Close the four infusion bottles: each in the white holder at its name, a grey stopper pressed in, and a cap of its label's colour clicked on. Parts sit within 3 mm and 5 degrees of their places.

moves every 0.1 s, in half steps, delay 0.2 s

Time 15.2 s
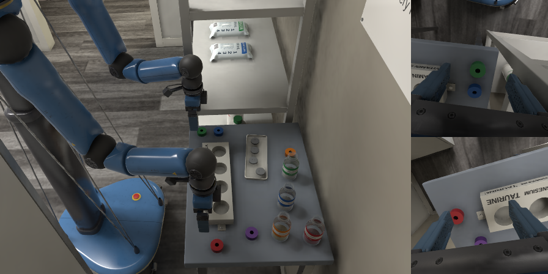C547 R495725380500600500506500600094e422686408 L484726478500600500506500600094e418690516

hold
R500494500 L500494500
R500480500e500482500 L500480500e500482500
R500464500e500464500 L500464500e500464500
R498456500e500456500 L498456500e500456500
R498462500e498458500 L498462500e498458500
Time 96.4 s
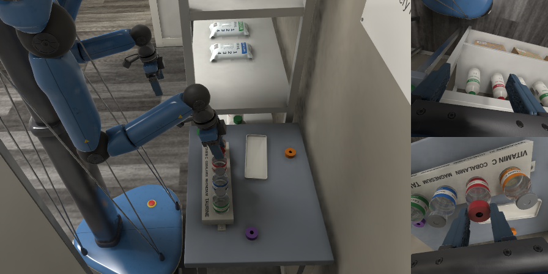C547 R506715430526596498506500600036e418685411 L447723524515599501495500600094e360668510

hold
R500520498
R498508498500498502500
R498500500
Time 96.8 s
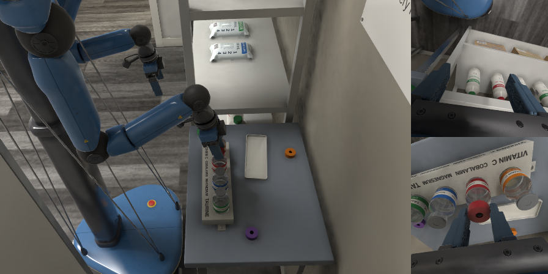C547 R506716430526597499507500600036e418685411 L447723524515599501494500600094e360668510

R500492500
hold
hold
hold
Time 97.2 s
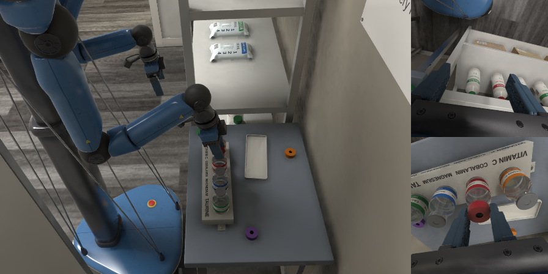C547 R506715430525597499506500600036e418685411 L448723524515599501494500600094e360668510

hold
hold
R500504500
R500508500500500500513
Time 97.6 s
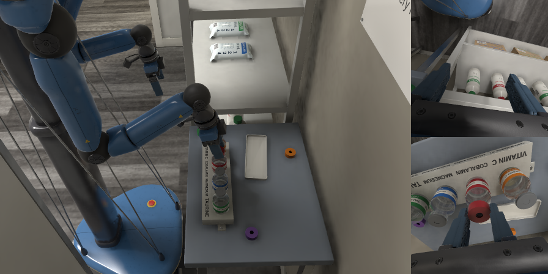C547 R506715430525597499506500600036e418685411 L448723524515599501494500600094e360668510

hold
R498502500
hold
hold
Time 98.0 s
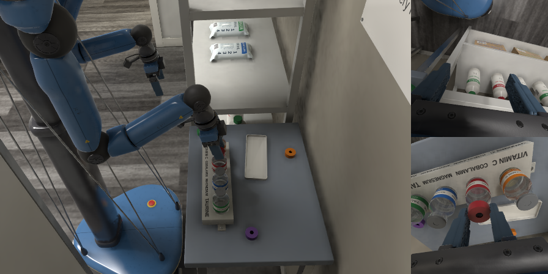C547 R506716430525597499506500600048e418685411 L448723524515599501494500600094e360668510

hold
R500496500
R502478502
R503458506500496500500
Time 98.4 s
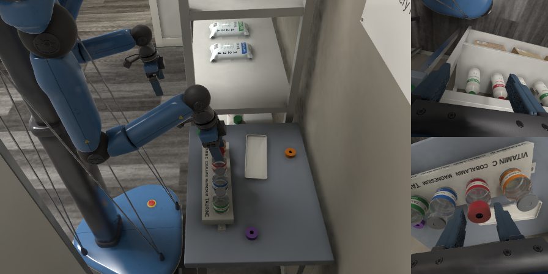C547 R506716430525597499506500600049e418685411 L448723524515599501494500600094e360668510

R509452517500490500500
R514460528500484500500
R522478541500476500500
R528496550500470500500
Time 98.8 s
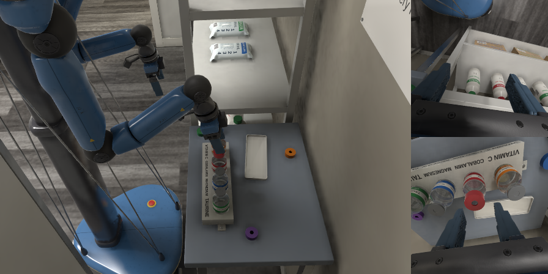C547 R508707434526597500499500600049e424685413 L448723524515599501494500600094e360668510

R528512554500468500500
R524522555500466500500
R519528558500466500500
R513532557500466500500
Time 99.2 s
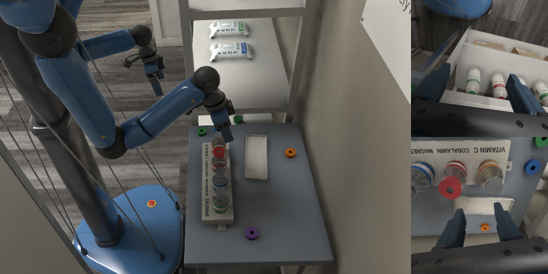C547 R514709445525597506475500597049e431684416 L448723524515599501494500600094e360668510

R504534556502466500500
R496538557502466500500
R488540556500466500500
R482542557500466500503
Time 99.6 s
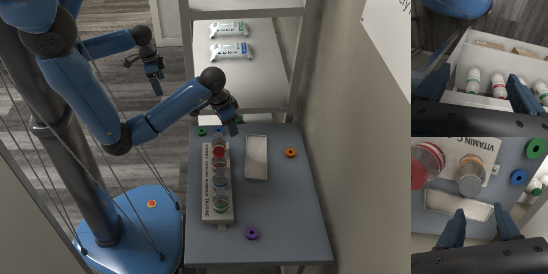C547 R515715456522597512454500589049e433684418 L448723524515599501494500600094e360668510

R476544558502466500500
R472546557502468500500
R473544551500470500500
R476540544500472500500
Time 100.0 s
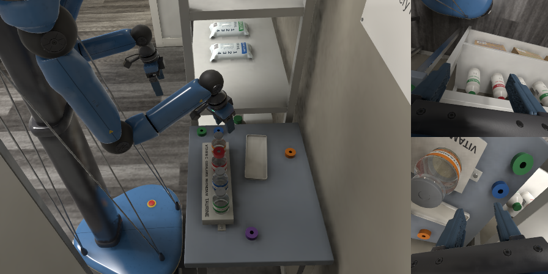C547 R510726471518597518430500572052e432684419 L448723524515599501494500600094e360668510

R481534533502480500500
R487524520502488500500
R493512509500494500500
R498504502
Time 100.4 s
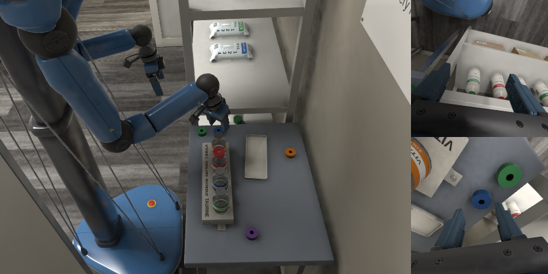C547 R506733478515597520420500561052e432684420 L448723524515599501494500600094e360668510

hold
hold
R500516500
R500530500
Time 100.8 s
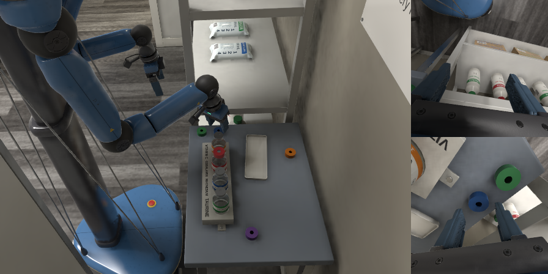C547 R506735478515597520419500559052e432684420 L448723524515599501494500600094e360668510

R500530500
R500522500
R500512500
hold
